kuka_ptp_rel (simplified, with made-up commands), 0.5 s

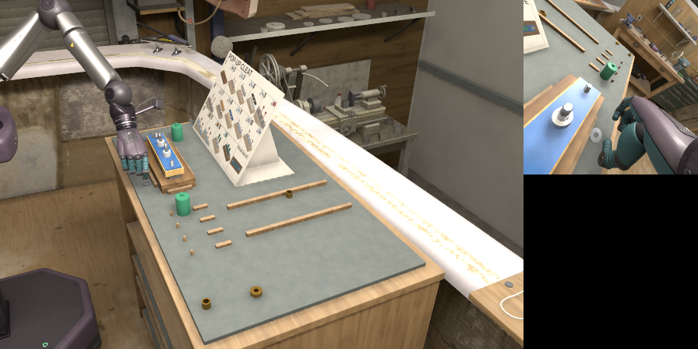R joints -15 57 -61 101 31 28 42, 472 -321 49, 0 0 -100, 0 -100 0, 23, tips 17 21 107, 17 73 107, 6 43 74, -10 40 67, -22 39 60. Torso joints 706. Base. Camera 276 -1570 792, 36 78 -52, 91 -42 0

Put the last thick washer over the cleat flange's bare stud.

PTP_REL {A1 0.09, A2 3.02, A3 1.82, A4 -0.78, A5 1.27, A6 -0.64, A7 1.94}
GRIP(23.0)
